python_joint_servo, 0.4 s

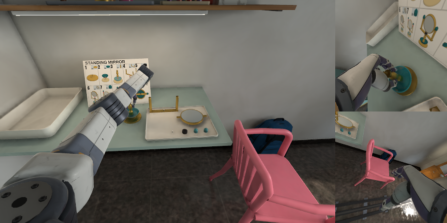R joints 80 73 -44 133 85 -95 46, 419 -269 304, 0 0 -100, 99 17 0, 96, tips 15 -12 123, 21 106 124, 4 106 125, -13 107 122, -28 104 102. L joints 74 41 -50 27 23 -104 105, 570 650 87, -1 0 -100, 63 -77 0, 21, tips 15 -26 124, 24 -62 125, 7 -61 126, -10 -40 65, -22 -39 59. Torso joints 642. Base. Head 36 36. Camera 121 51 570, 65 47 -59, 59 -81 0
right.servo_j([1.403, 1.268, -0.760, 2.313, 1.487, -1.652, 0.811])
right.gripper.move(0.096)
right.move_thumb(0.015, -0.012, 0.123)
right.move_index(0.021, 0.106, 0.124)
right.move_middle(0.004, 0.106, 0.125)
right.move_ring(-0.013, 0.107, 0.122)
right.move_little(-0.028, 0.104, 0.102)
left.servo_j([1.290, 0.723, -0.875, 0.474, 0.403, -1.810, 1.834])
left.gripper.move(0.021)
left.move_thumb(0.015, -0.026, 0.124)
left.move_index(0.024, -0.062, 0.125)
left.move_middle(0.007, -0.061, 0.126)
left.move_ring(-0.010, -0.040, 0.065)
left.move_little(-0.022, -0.039, 0.059)
torso.move(0.642)
base.move(0.000, 0.000, 0.000)
head.move(0.629, 0.632)

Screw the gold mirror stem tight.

right.servo_j([1.406, 1.266, -0.759, 2.314, 1.488, -1.655, 0.813])
left.servo_j([1.153, 0.877, -0.856, 0.825, 0.476, -1.783, 1.702])
left.gripper.move(0.004)
left.move_thumb(0.015, -0.035, 0.122)
left.move_index(0.023, -0.059, 0.124)
left.move_middle(0.006, -0.056, 0.123)
left.move_ring(-0.010, -0.040, 0.063)
left.move_little(-0.021, -0.039, 0.057)
head.move(0.627, 0.632)
